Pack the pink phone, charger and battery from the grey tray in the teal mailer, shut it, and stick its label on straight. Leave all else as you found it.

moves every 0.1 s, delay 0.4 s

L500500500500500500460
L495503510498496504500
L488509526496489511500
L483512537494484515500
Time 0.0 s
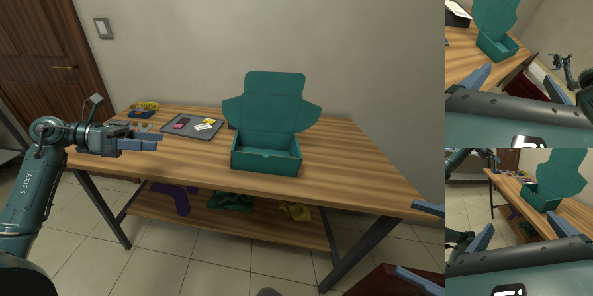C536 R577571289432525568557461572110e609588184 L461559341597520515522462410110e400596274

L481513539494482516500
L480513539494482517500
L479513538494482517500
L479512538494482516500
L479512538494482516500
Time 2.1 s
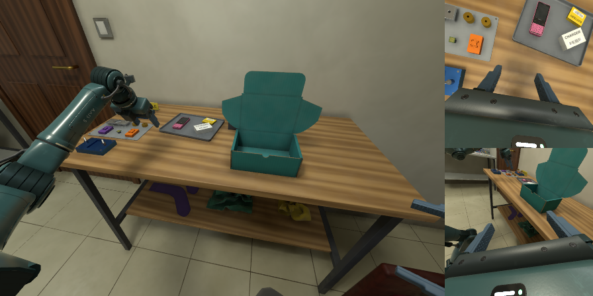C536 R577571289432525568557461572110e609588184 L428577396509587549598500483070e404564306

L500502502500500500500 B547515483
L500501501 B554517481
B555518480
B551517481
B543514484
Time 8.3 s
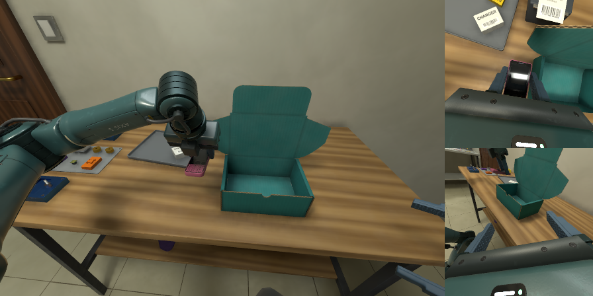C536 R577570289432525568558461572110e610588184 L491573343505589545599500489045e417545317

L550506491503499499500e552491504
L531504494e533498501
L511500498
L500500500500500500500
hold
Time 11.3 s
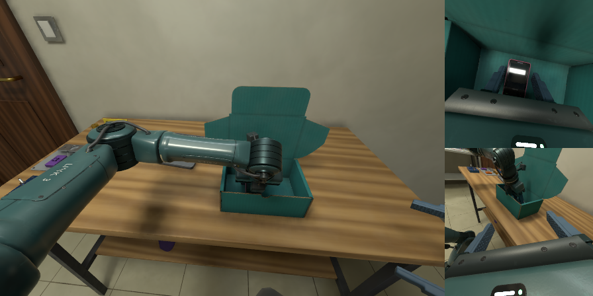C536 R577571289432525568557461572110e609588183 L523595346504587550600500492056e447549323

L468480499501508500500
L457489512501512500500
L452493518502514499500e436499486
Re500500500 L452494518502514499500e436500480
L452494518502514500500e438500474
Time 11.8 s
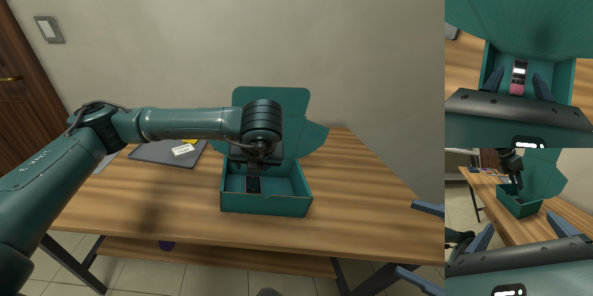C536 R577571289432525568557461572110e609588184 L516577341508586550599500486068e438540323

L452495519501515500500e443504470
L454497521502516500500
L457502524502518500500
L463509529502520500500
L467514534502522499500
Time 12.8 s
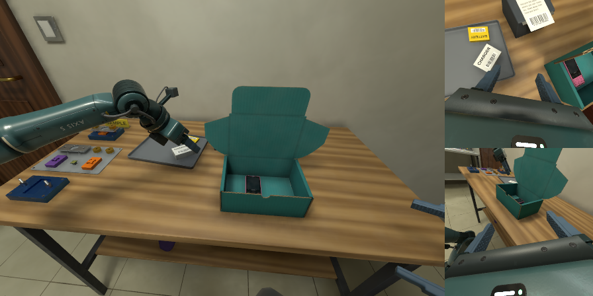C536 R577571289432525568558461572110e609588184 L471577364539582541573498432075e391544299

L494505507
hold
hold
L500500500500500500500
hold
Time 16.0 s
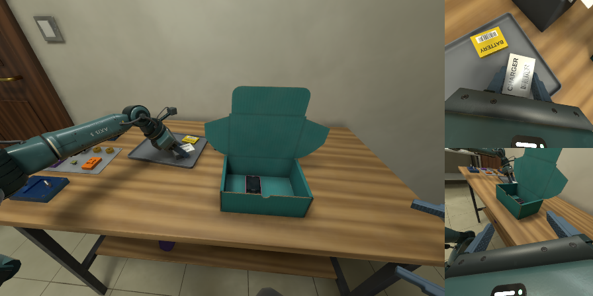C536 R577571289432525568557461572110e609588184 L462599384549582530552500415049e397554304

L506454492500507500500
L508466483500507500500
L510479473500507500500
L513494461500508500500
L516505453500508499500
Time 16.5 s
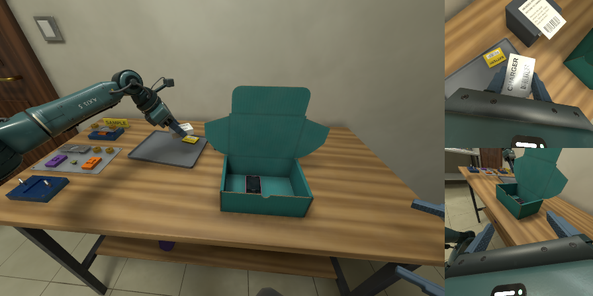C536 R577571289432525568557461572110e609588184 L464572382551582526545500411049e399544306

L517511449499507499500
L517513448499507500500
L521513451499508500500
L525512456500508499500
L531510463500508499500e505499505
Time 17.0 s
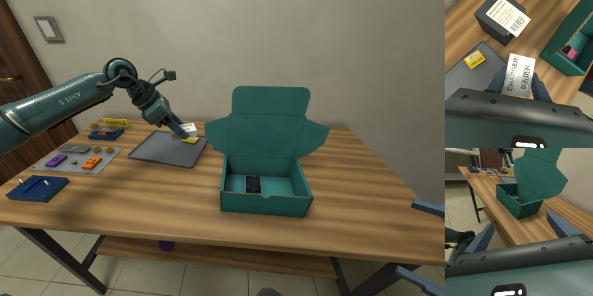C536 R577571289432525568557461572110e609588184 L471568364554582520534501406049e394543302

L536508469499508500500
L543505478499509500500
L548504485500509500500
L553503489500508500500
L555502491500508499500
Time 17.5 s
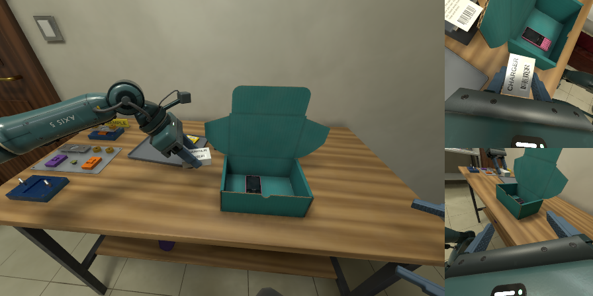C536 R577570289432525568557461572110e610588184 L487574340556582511519500402049e392544300

L555502492500509499500
L554502493500509500500
L555502493501508500500
L552502493501507499500
L532501496500505499500
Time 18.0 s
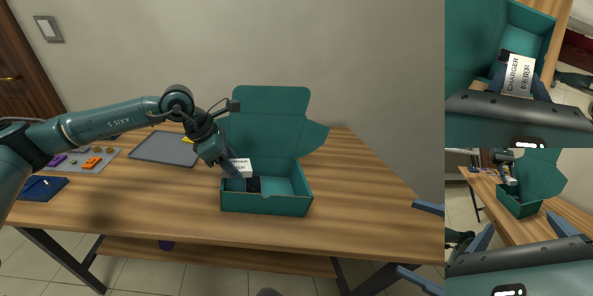C536 R577570289432525568557461572110e610588184 L516576335557582501503499400049e413546315

hold
hold
hold
L500500500
hold
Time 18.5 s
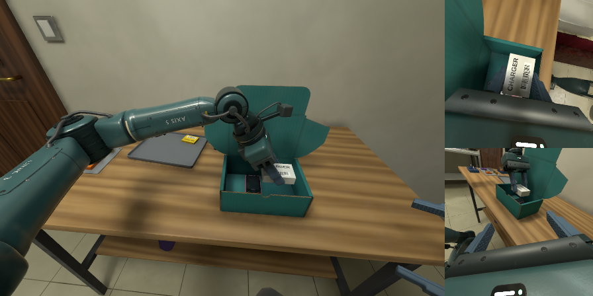C536 R577570289432525568558461572110e609588184 L536577332557582495492500400049e432547322

L500501501
L501511506500499500500
L503522511500498500500
L504528510e502510499
L505528507
L506528502
L506529500
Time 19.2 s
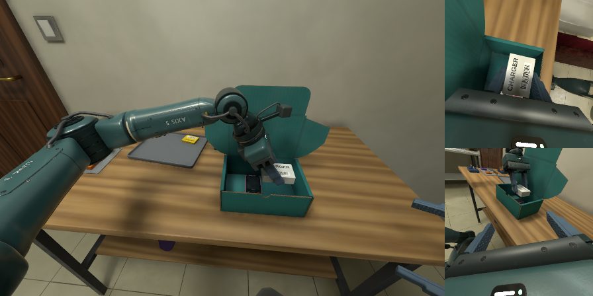C536 R577570289432525568557461572110e610588184 L536579333557582496493500400049e432548322

L505525500
L503521500
L502516500
L501511500
L500510499
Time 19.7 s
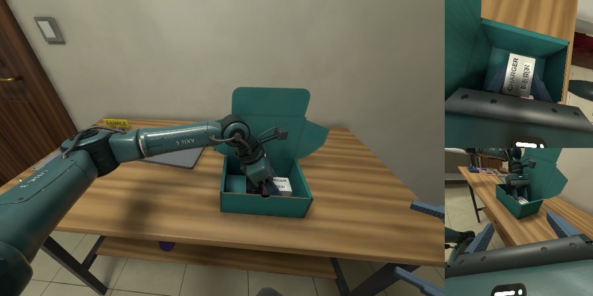C536 R577571289432525568558461572110e609588183 L539595337557582496494500400049e435555321

L500510499500500500510
hold
L500510498
hold
hold
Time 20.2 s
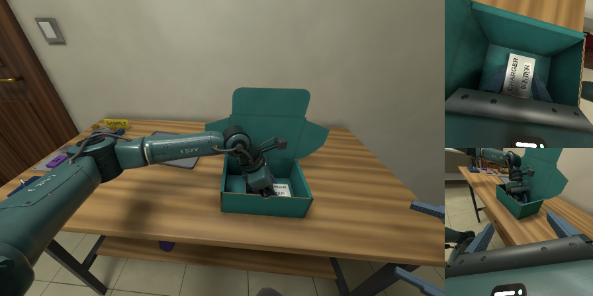C536 R577571289432525568557461572110e609588184 L540601337558582496494500400050e436558321

hold
L497491496500500502500
L493472496
L491456498
L489454495501499500500
L484454492500494500500
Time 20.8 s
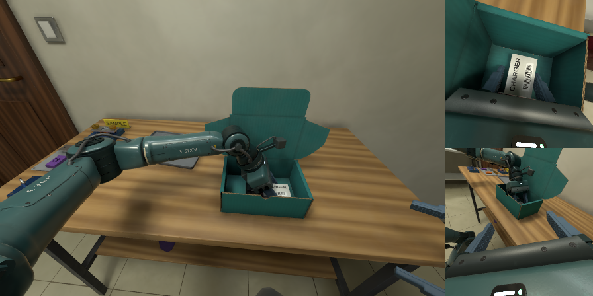C536 R577571289432525568557461572110e609588183 L540600338559581497494500400059e435558321

L477454489500488500524
Re501500500 L470455492500481500500e472470494
L467456497500476500500
L465457500499473500500
L465459502499473500500
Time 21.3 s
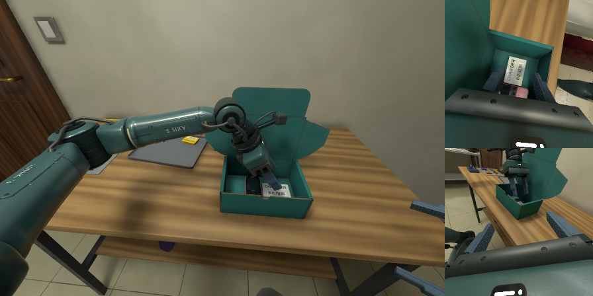C536 R577571289432525568557461572110e609588183 L534580334558582499498500400060e430548321

L466463509500476500500
L468468516500480500500
L470475525500484500500
L471480534500487501500
L474487542500491501500
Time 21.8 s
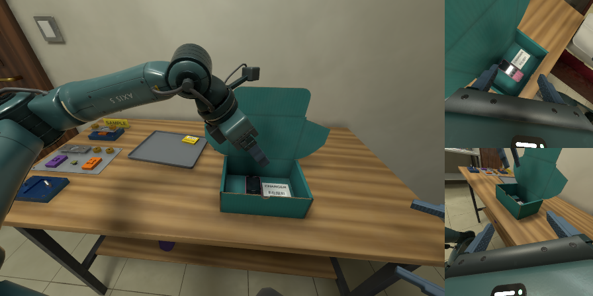C536 R577571289432525568557461572110e609588183 L515554332552582526544500410084e414531315

L476491548500493500500
L476493551500495500500
L476494552500496500500e499499499
L476496550500495501500
L477499549501494501500
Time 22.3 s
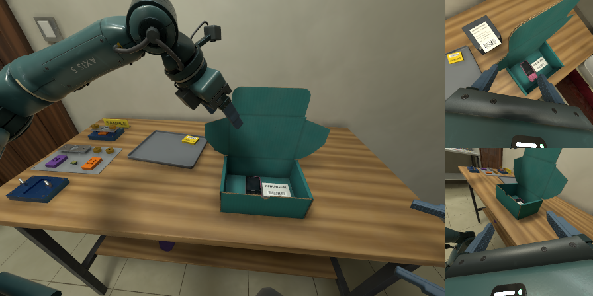C536 R577571289432525568557461572110e609588183 L499543349544582537565500424084e408528311

L478506545501494500500
L478515539501493500500
L478525533501491500500
L478533527500490500500
L478542522500489500500
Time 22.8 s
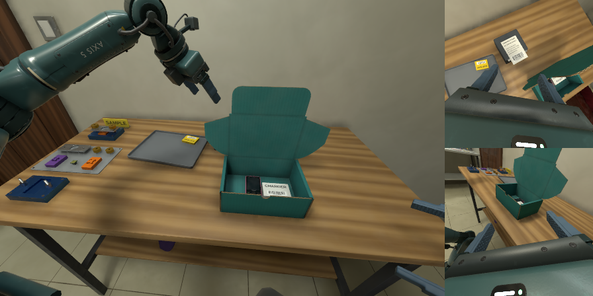C536 R577571289432525568558461572110e609588183 L485541375540582541572500430084e410528312

L479548518500487500500
L480550516501487500500
L480550516501487500500
L479550515500488499500
L481547514500488499500
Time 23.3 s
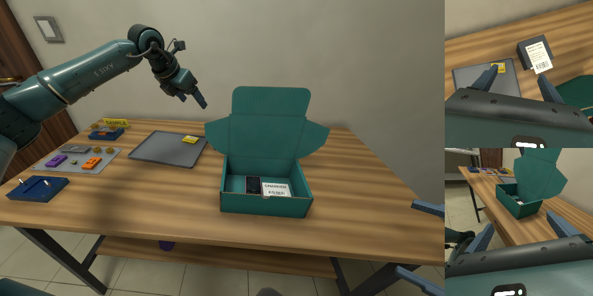C536 R577571289432525568557461572110e609588183 L473558390532582547583500444084e407536312

L488529509
L496510503
hold
hold
hold
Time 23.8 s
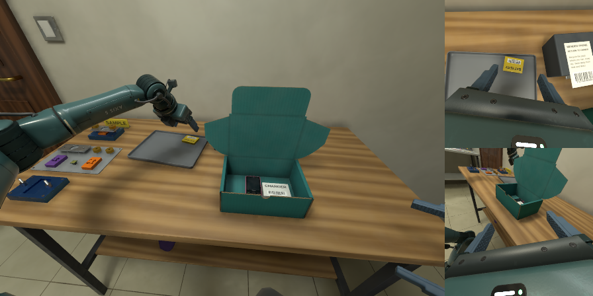C536 R577571289432525568557461572110e610588183 L462584398520582554594500465084e405546310

L503512510e509501506
L506524519
L507529518
L505526512
L503519508
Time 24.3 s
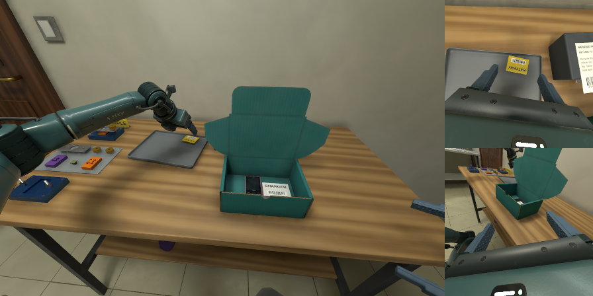C536 R577571289432525568557461572110e609588184 L462585399520582554594500465084e405546310

L502515506
L501508503
hold
L500500500
L500500500500500500472
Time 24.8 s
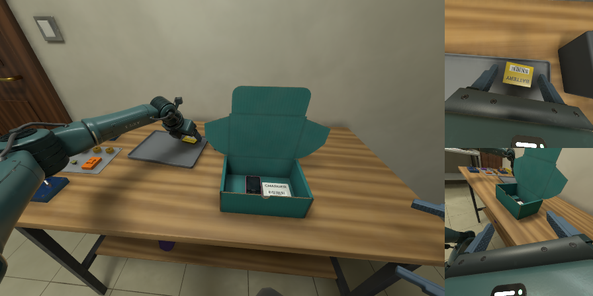C536 R577571289432525568557461572110e610588183 L464598407520582554594500465084e413550314

hold
hold
hold
hold
hold
hold
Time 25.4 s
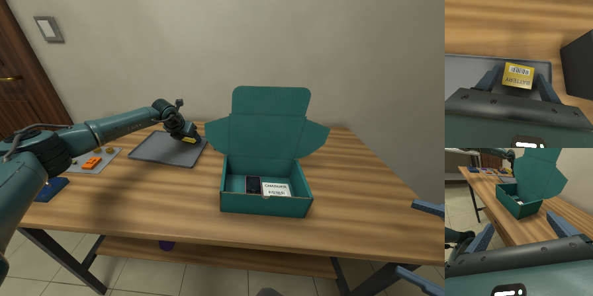C536 R577571289432525568557461572110e610588184 L464599407520582554594500465071e413551315

L500500500500500500496
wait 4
L500484500
L500467500
L501456498
L502454497
L502450496500499501500
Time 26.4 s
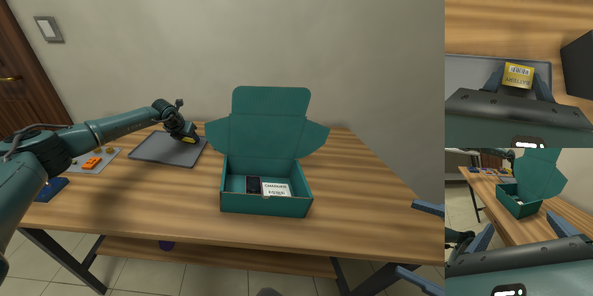C536 R577571289432525568557461572110e610588183 L464597407520582554594500465059e413550314

L503447495
L504447495
L503447495
L502447495500499500500
L503447495
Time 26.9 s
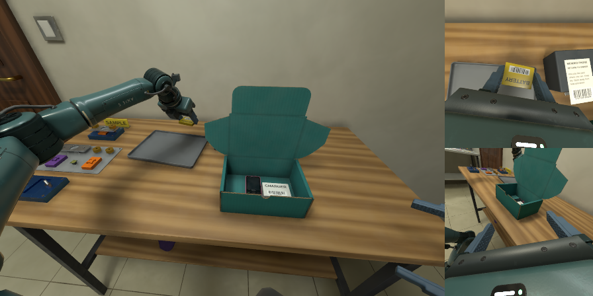C536 R577571289432525568557461572110e610588183 L465574405520582554594500466059e412542315

L504450493
L504455490e508476499
L505464485500503501500e502480496
L508474479500506501500
L511488471500509500500
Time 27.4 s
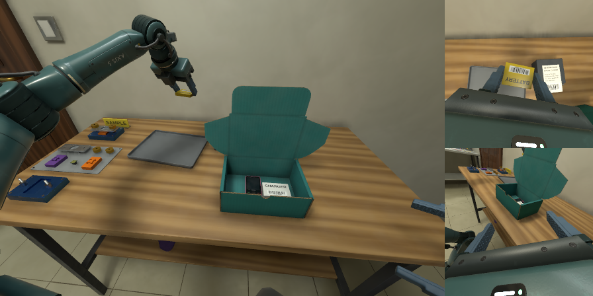C536 R577571289432525568558461572110e610588184 L467546402520582554594500466059e416530316

L512498465499511500500
L513508459499513500500
L516516454499515500500
L516520451499517499500
L516521450499517499500
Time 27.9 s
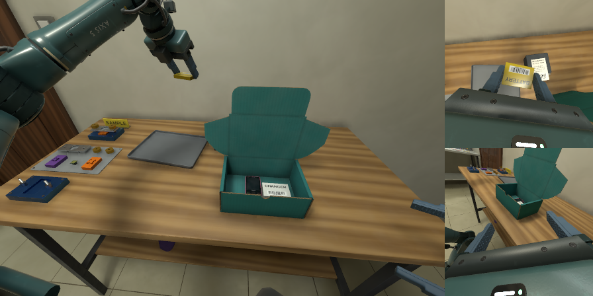C536 R577571289432525568557461572110e609588183 L472532389526582551589501455059e414523313

L516521450499517500500
L517521450499517500500
L519522453499517500500
L521522457499517500500e493508496
L525523462500518500500e499507500
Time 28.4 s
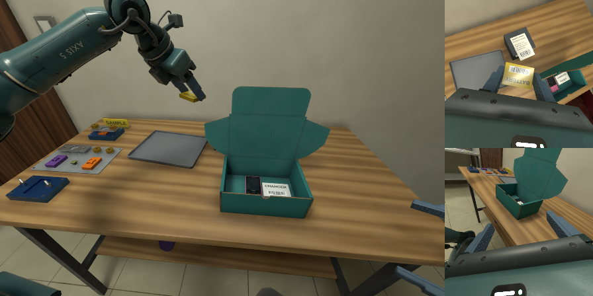C536 R577571289432525568557461572110e609588183 L481541363539582541572500431059e402530307

L530524468500518500500e506509506
L535525475499517499500e515510512
L539526481499517499500e520509515
L543527486500518500500
L545526490500517500500
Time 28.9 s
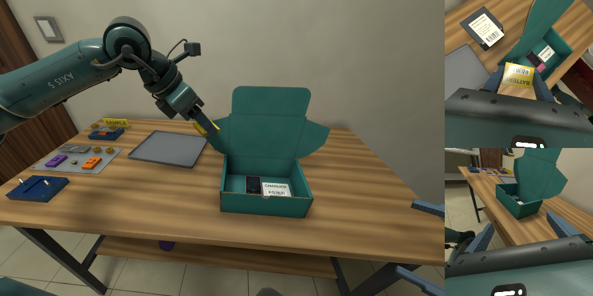C536 R577571289432525568557461572110e610588184 L492551344549582529550501413059e399533306

L546527491500517499500
L545527491500517499500
L545527491500517500500
L542525492500516500500
L526515495501510499500
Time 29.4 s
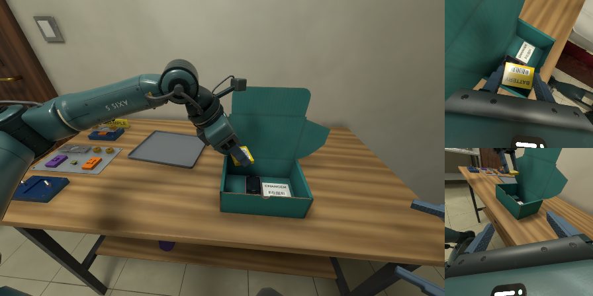C536 R577571289432525568557461572110e609588183 L515566336556582511520500402059e412539314

L508505498
L500500500500500500500
hold
hold
hold
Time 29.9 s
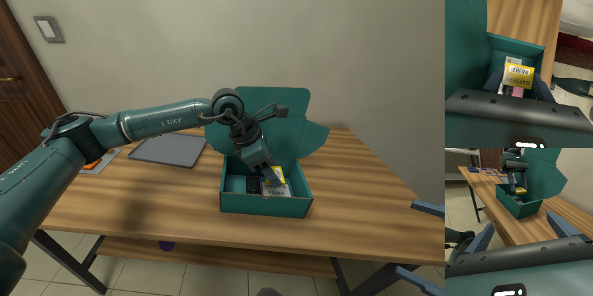C536 R577571289432525568557461572110e609588183 L534578332558582497494500400059e430547321

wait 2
L504511505
L508522510
L510529509500501500500
L510528506
L509526502
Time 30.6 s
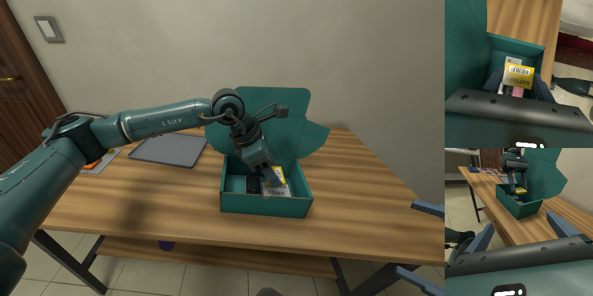C536 R577571289432525568557461572110e609588184 L535579333557582497495500400059e431547322

L507523500
L504517499
L501512499
L500510500500500500500
L499510500500500500510
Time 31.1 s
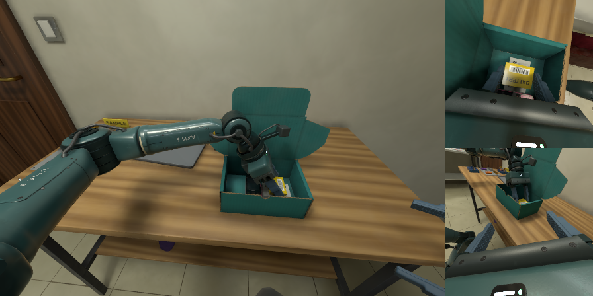C536 R577571289432525568558461572110e609588183 L539592336557582496494500400059e435553321

hold
hold
hold
hold
hold
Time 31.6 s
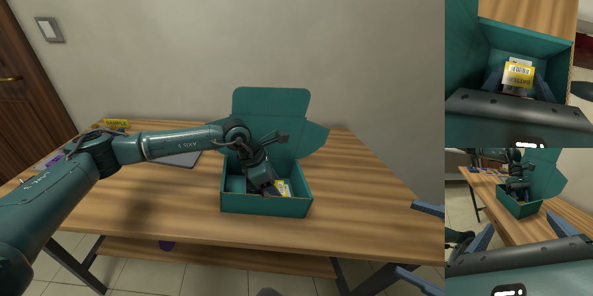C536 R577571289432525568558461572110e609588183 L539597336558582496494500400069e435556321

L496482501
R499499503500500500460 L491464500
R496491520502499502460 L487456493
R493483539503497504460 L485458486500499500460e486476500
R492480548503497504460 L483461478499498497460
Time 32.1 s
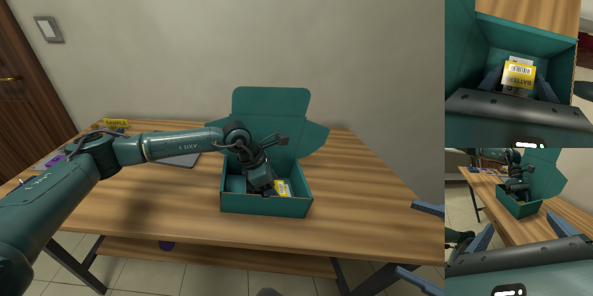C536 R577571289432525568557461572110e609588183 L539594336558582496494500400069e435555321

R492479548503497504460 L481464473499498495462
R492480543502497504460e528472545 L478469480499499496500
R494484539501498502460 L478475492499501498500
R495486535499498500463 L478479501500502500500
R496489530495498496500e512479539 L478482507500504502500
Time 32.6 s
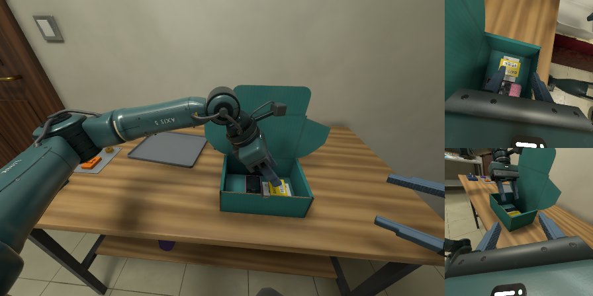C536 R574562308427518566556461573070e625580203 L531571327561579498496500400045e425544320

R497491525492498493500e508480538 L478484512500505504500
R498491523491498491500 L477485515501505504500
R501492521488497488500 L473481519501505505500
R505492518485497485500 L466477524501507507500
R509492514483497483500 L464475526501507507500
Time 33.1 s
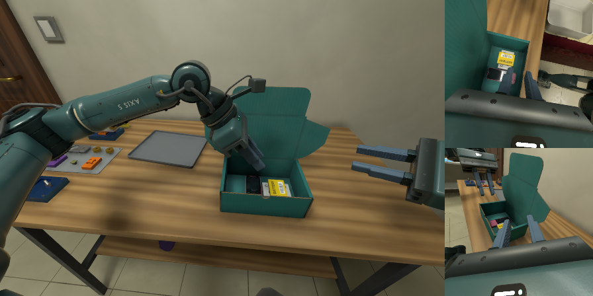C536 R571556326425524561551463578025e632569225 L519561327560580495491500400025e416540317

R511493511483496482500 L465476526501507506500
R512493510483496481500 L469480528501505505500
R512493509483497481500 L474485530501503505500
R512492509483497481500 L480491532
R513492509483496482500 L484495533501500502500
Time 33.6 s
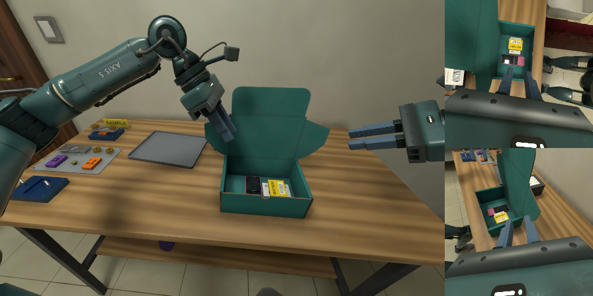C536 R573552334431555547539473588024e630563244 L503550337552585490480500402025e413536315

R513492509483496482500 L487498534501498502500
R513492508484496482500e478457526 L489499534501497502500
R509494505489498487500e486467513 L493499523
R504496502 L497500509
L500500501
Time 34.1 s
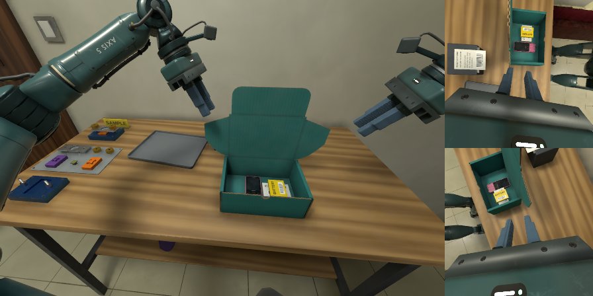C536 R579548339453586520525491596024e622547267 L491544354547588488476500403025e416532316

hold
B499500501
B495496507
B487488521
B478479536
